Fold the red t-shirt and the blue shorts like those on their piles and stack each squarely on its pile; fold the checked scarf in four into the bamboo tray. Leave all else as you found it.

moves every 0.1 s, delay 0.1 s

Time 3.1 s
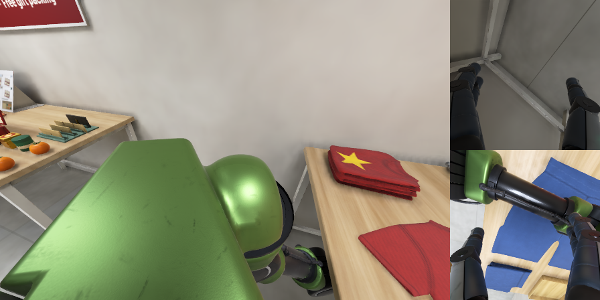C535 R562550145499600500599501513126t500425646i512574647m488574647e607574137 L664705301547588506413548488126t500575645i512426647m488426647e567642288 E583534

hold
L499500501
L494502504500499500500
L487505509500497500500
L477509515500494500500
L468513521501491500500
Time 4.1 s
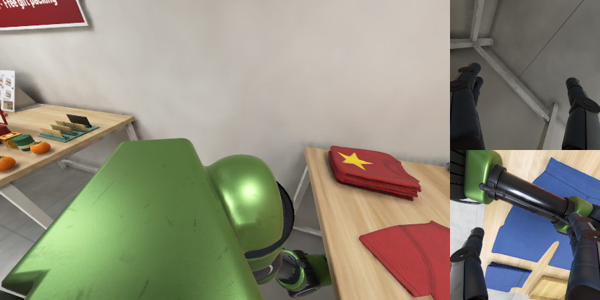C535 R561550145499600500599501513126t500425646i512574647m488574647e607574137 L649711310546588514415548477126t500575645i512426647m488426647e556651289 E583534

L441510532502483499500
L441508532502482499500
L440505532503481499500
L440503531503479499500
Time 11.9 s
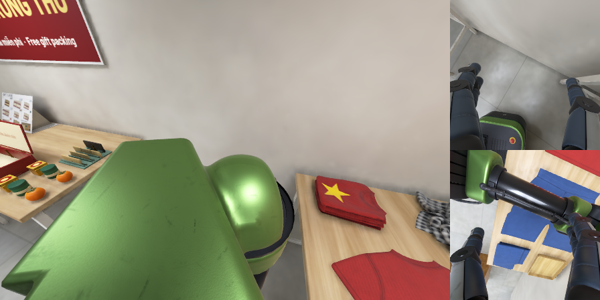C535 R562548145499600500599501513126t500425646i512574647m488574647e607573137 L539658376477583551597518515126t500575645i512426647m488426647e508667287 E583534

R499471500e500472501 L499470500e500471499
R499470500e500471501 L499470500e500471500
R499471500e500472501 L499471500e500471499
R499470500e500471501 L499471500e500471499
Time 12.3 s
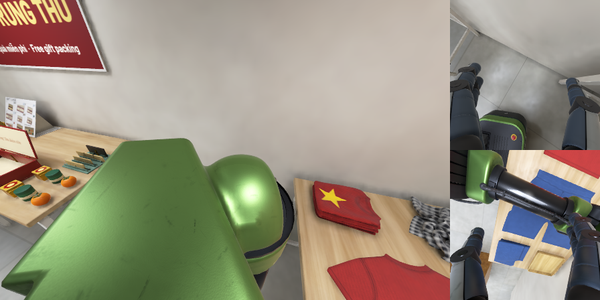C535 R562548145499600500599501513126t500425646i512574647m488574647e607573137 L539658376477583551597518515126t500575645i512426647m488426647e508667287 E583534

R499470500e500471500 L499470500e500471500
R499470500e500471500 L499470500e500471500
R499470500e500471500 L499470500e500471500
R499471500e500472500 L499471500e500471499
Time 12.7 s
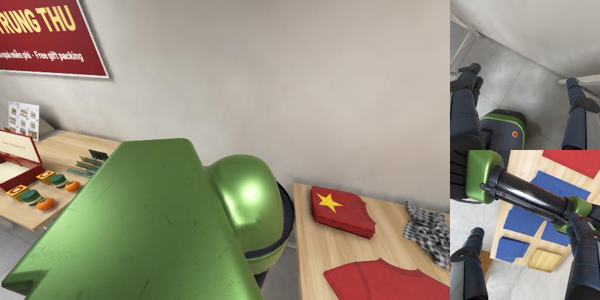C535 R562548145499600500599501513126t500425646i512574647m488574647e607573137 L539658376477583551597518515126t500575645i512426647m488426647e508667287 E583534

R498470500e500471501 L499470500e500471500
R498471500e500472501 L499471500e500471499
R498470500e500471501 L499470500e500471500
R499471500e500472501 L499471500e500471499
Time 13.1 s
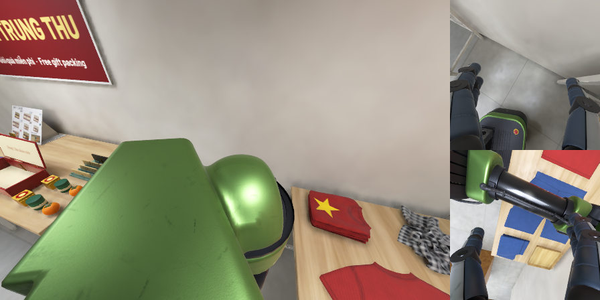C535 R562548145499600500599501513126t500425646i512574647m488574647e607573137 L539658376477583551597518515126t500575645i512426647m488426647e508667287 E583534

R499471499e500472500 L499471500e500471499
R499471499e500472500 L499471500e500471499
R499471500e500472500 L499471500e500471500
R498472500e500473501 L499472500e500471499
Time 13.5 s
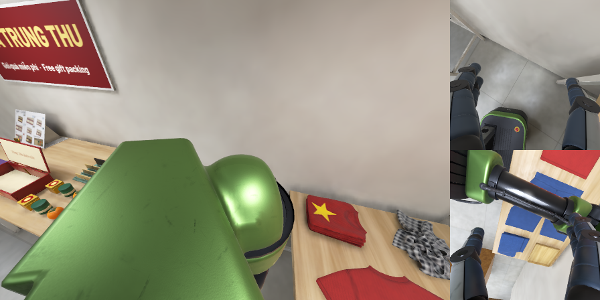C535 R562549145499600500599501513126t500425646i512574647m488574647e607573137 L539658376477583551597518515126t500575645i512426647m488426647e508667286 E583534

R498474500e500475501 L499475500e499471497
R498478500e500479501 L499478500e498474495
R499483500e500484501 L499483500e498479496
R499488500 L499487500e499486498
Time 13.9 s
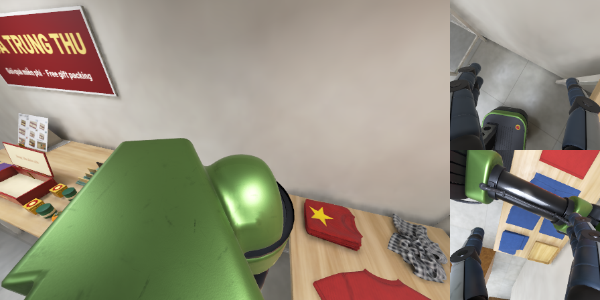C535 R562549145499600500599501513126t500425646i512574647m488574647e607574137 L539659376477583551597518515126t500575645i512426647m488426647e507667286 E583534

R499492500 L499492500
hold
hold
hold
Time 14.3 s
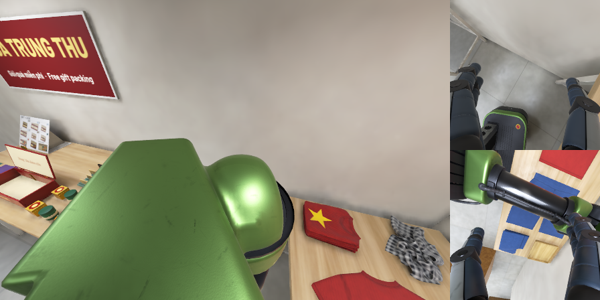C535 R562550145499600500599501513126t500425646i512574647m488574647e607575137 L539660376477583551597518515126t500575645i512426647m488426647e507667285 E583534

hold
E498501
E486503
E464508
E436513
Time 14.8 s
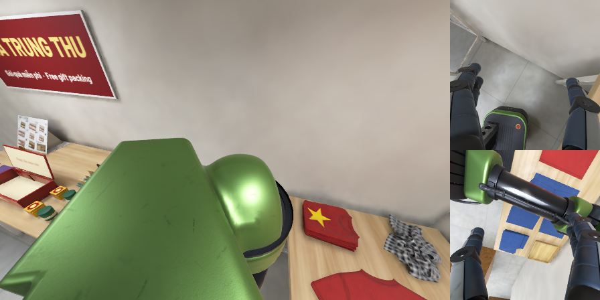C535 R563550146499600500599501515126t500425646i512574647m488574647e608574138 L537660376476583551597518517126t500575645i512426647m488426647e506667285 E582535

E408519
E382525
E361530
E344533
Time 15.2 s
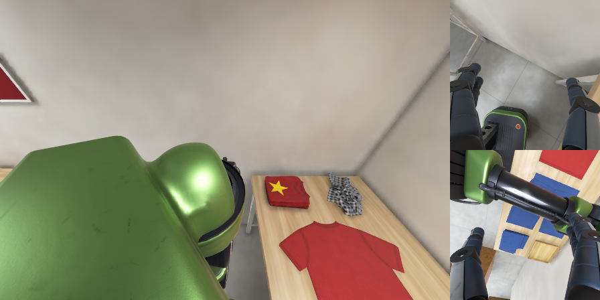C539 R585548172499600500588501547126t500425646i512574647m488574647e631572181 L483658380460583540586518548126t500575645i512426647m488426647e485665284 E562539

E334535
E331535
E335535
E345533
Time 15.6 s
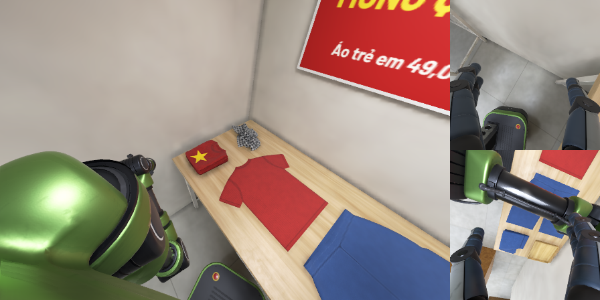C548 R598544240499600499537501593126t500425646i512574647m488574647e627568276 L386654334444583505534518592126t500575645i512426647m488426647e449661262 E522547

E361529
E383524
E410519
E440513
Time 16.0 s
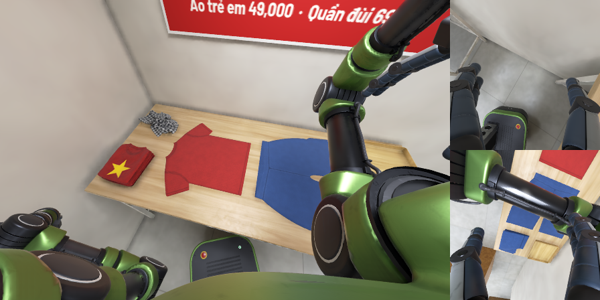C556 R569541297500600499475501597126t500425646i512574647m488574647e572565343 L343650247452583471473518595126t500575645i512426647m488426647e437657226 E486555

hold
hold
hold
hold
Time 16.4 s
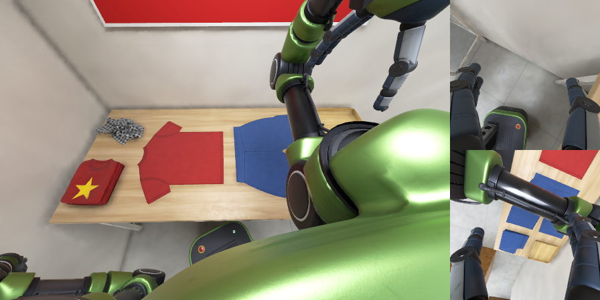C558 R554540310500600499456501590126t500425646i512574647m488574647e547564356 L342649215459583462455518587126t500575645i512426647m488426647e438656214 E475557

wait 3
R501498499 L500498499
R501492499e499493500 L500492499e501492500
R500483499e499484500 L500483499e501483500
R500474498e499475500 L500474499e500475500
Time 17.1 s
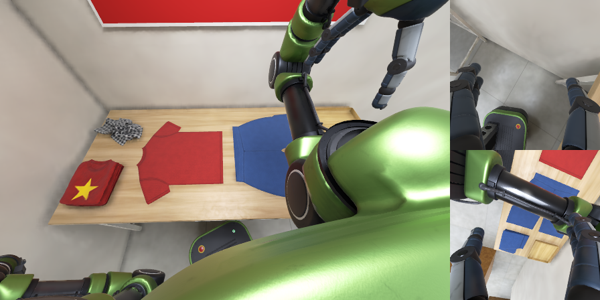C558 R553539311500600499456501590126t500425646i512574647m488574647e546564356 L342649215459583462454518587126t500575645i512426647m488426647e438657214 E474557

R500467498e499468500 L501468499e497472500
R501466498e499467500 L501466499e496471501
R501467498e499468500 L500467499e497471500
R501469499e499470500 L500469499e499471500
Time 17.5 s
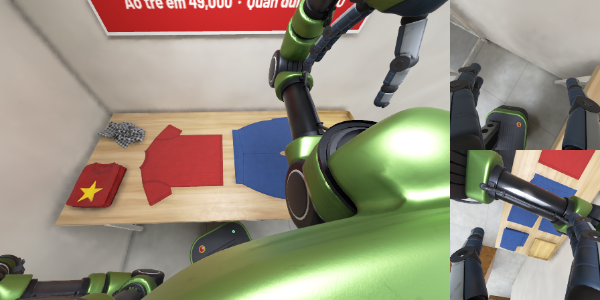C558 R553538310500600499456501590126t500425646i512574647m488574647e546564356 L342648215459583462454518587126t500575645i512426647m488426647e437657214 E474557

R500473499e499474500 L500472499e502471500
R500479499e499480500 L500479499e505474499
hold
hold
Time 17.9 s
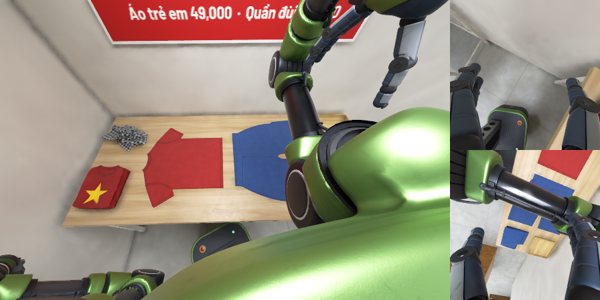C558 R553539310500600499456501590126t500425646i512574647m488574647e546564356 L342649215459583462454518587126t500575645i512426647m488426647e437657214 E474557

hold
hold
L503501505501501500500t500498500i500502500m500502500
L507505511502502499500t500490500i500510500m500510500
R501499498 L512510521503504498500t500488500i500512500m500512500
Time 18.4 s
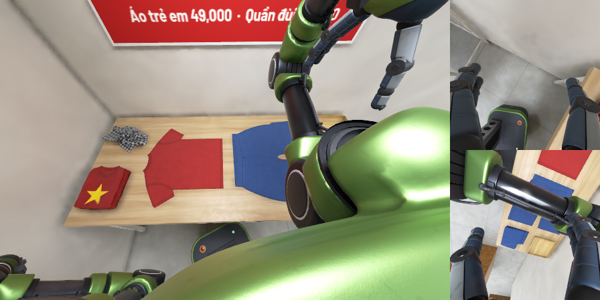C558 R553540311500600499456501590126t500425646i512574647m488574647e546564356 L342650215459583462454518587126t500575646i512426647m488426647e438656214 E474557

L517514529505505497500t500489500i500511500m500511500
L522517537506506496500t500489500i500511500m500511500
L528520542507507495500t500489500i500511500m500511500
L532522545507507494500t500489500i500511500m500511500
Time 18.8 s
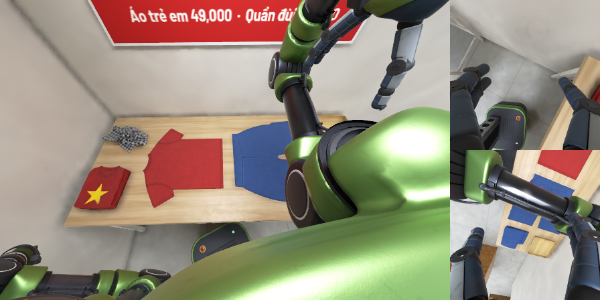C558 R553540310500600499456501590126t500425646i512574647m488574647e546564356 L347654224459585467459515590104t500561646i512440647m488440647e443657213 E474557

L536523545508508493500t500489500i500511500m500511500
L539522543508508493500t500498500i500502500m500502500
L541522540508508492500t500486500i500511500m500511500
L544521538507508492500t500496500i500504500m500504500
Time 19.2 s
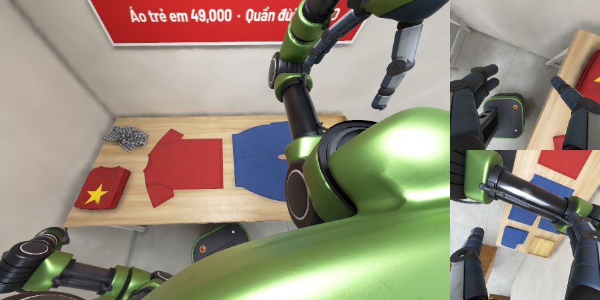C558 R553540310500600499456501590126t500425646i512574647m488574647e546564356 L357661239463590477467510594080t500549646i512452647m488452647e451656211 E474557

L546521536507508491500t500487499i500510500m500510500
L548520533506508491500t500502500i500499500m500499500
L550520530506507490500t500503500
L552519527506507490500
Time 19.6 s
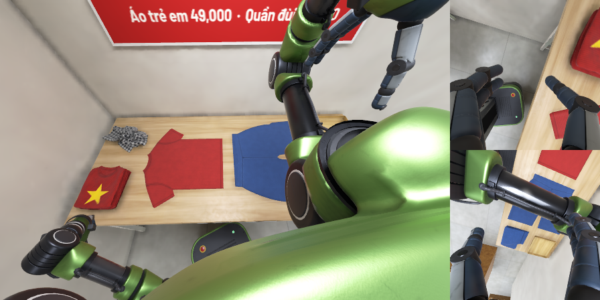C558 R553540310500600499456501590126t500425646i512574647m488574647e546564356 L371668251470594487476506597064t500540646i512459647m488459647e459655205 E474557

L554519524506507489500
L552517519505507490500
L538511512503505493500
L522506505
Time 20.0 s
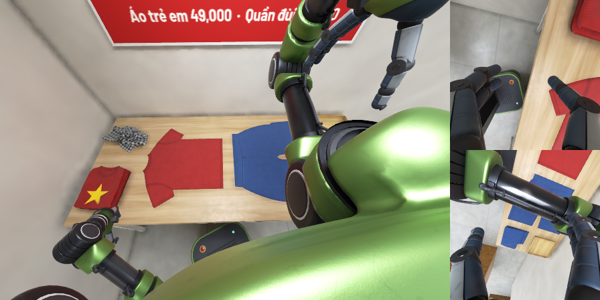C558 R553540310500600499456501590126t500425646i512574647m488574647e546564356 L388674260479598494484503599072t500545646i512456647m488456647e465653197 E474557

hold
hold
hold
hold
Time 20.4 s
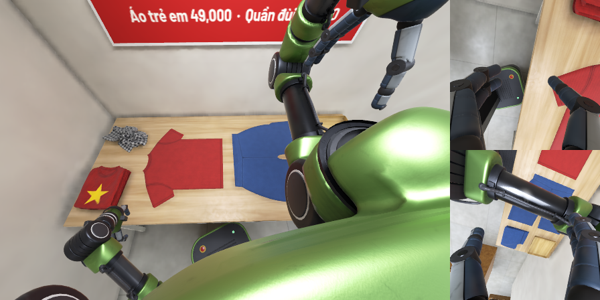C558 R553540311500600499456501590126t500425646i512574647m488574647e546564356 L394676262482598496487502599072t500545646i512456647m488456647e467652194 E474557

hold
hold
hold
L499499498
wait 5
R500501498499501499500
R500502497497502499500
R501503496495503498500
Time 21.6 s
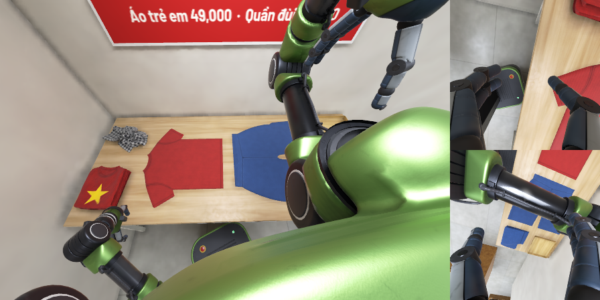C558 R553540310500600499456501590126t500425646i512574647m488574647e546564356 L394675262482598496487502599072t500545646i512456647m488456647e467652194 E474557

R502504495493504497500
R502506494491505496500
R502507493489506495500
R502507492487507493500
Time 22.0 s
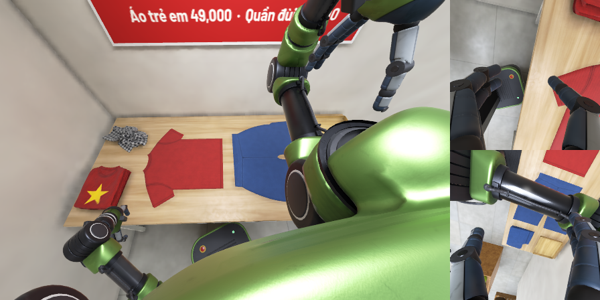C558 R554541309503600492460508591126t500425646i512574647m488574647e546568356 L394675262482598496487502599072t500545646i512456647m488456647e467652194 E474557

R503507491485507492500
R503507490483508490500
R504507489481508489500
R504506488479508487500
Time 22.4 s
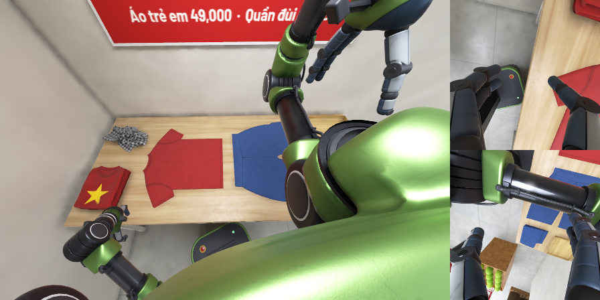C558 R555544307510597476468526591126t500425646i512574647m488574647e544577355 L394675262482598496487502599072t500545646i512456647m488456647e467652194 E474557

R504504488477508485500
R504502489476507483500
R503499490474506482500
R502497491472505480500
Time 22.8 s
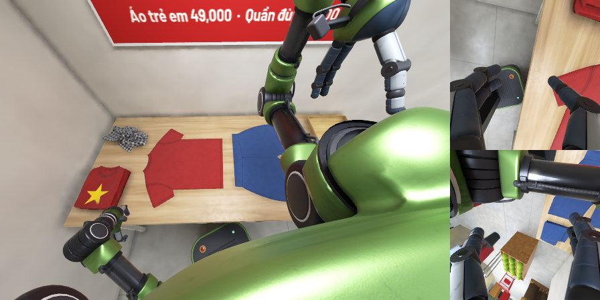C558 R556545303522585453482551584126t500425646i512574647m488574647e541591352 L394675262482598496487502599072t500545646i512456647m488456647e467652194 E474557

R502494493470504478500
R501491496469502476500
R501488500468500475500
R499486505466498474500
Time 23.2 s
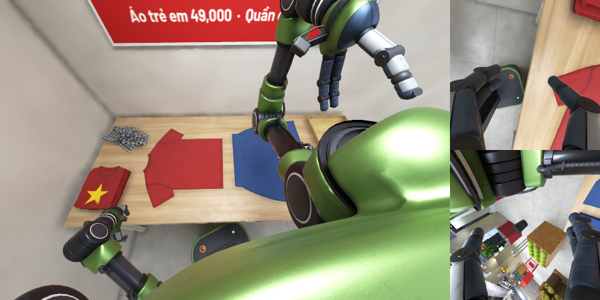C558 R558543301536559428501577564126t500425646i512574647m488574647e538608344 L394675262482598496487502599072t500545646i512456647m488456647e467652194 E474557

R497485512465495473500
R495485519463492473500
R493486526462490473500
R490489533461487473500
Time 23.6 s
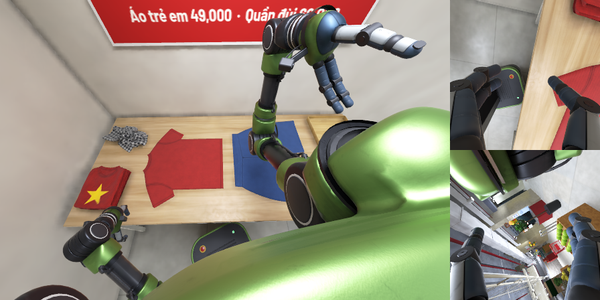C558 R557537304551516416525591533126t500425646i512574647m488574647e536626331 L394675262482598496487502599072t500545646i512456647m488456647e467652194 E474557

R488493540460484474500
R485499547458482475500
R482507554457480476500
R479516559456478478500
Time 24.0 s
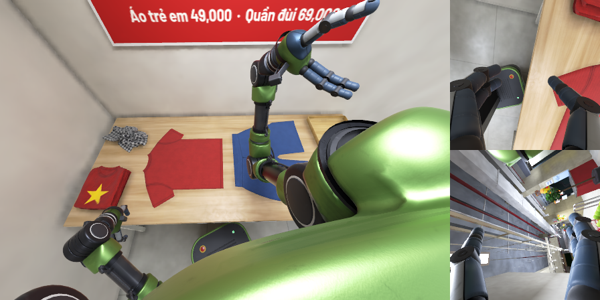C558 R554533316561464429549587499126t500425646i512574647m488574647e536642312 L394675262482598496487502599072t500545646i512456647m488456647e467652194 E474557

R477527562455477481500
R475539563453476484500
R474552563452476486500
R473565560451476489500
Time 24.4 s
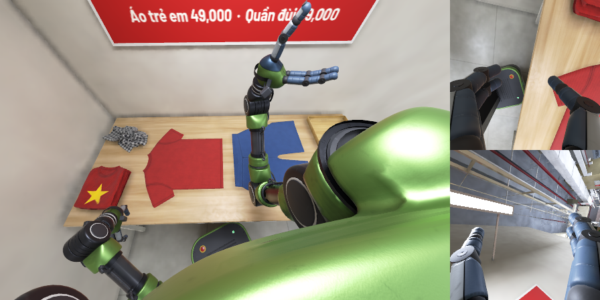C558 R547539337561425473571566476126t500425646i512574647m488574647e538653288 L394675262482598496487502599072t500545646i512456647m488456647e467652194 E474557

R474578554451477491500
R475590546450478494500
R478600537450480496500
R481609526449482498500
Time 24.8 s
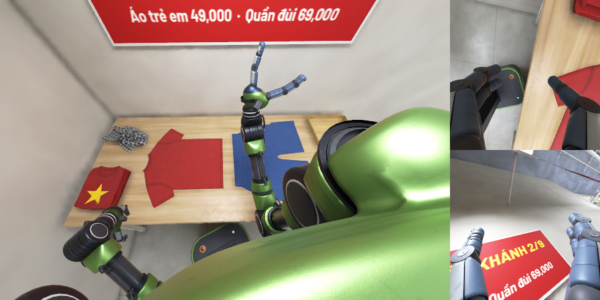C558 R537562357551420531585541467126t500425646i512574647m488574647e544657262 L394676262482598496487502599072t500545646i512456647m488456647e467652195 E474557

R485619517447482502500
R487627516443480512500
R485628517442479524500
R479623514442481534500
